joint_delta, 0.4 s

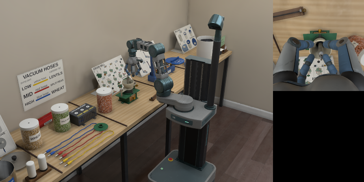R joints 78 26 10 91 0 79 -56, 10 -522 261, 0 1 -100, 68 -73 0, 43, tips 0 -31 158, 31 0 157, 0 31 157, -31 0 157. Torso joints 580. Base. Camera 1881 920 1280, -71 -54 -45, -60 80 -1

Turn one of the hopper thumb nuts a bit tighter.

R578506598428470474445501t500500500i501500500m500500500r501500500
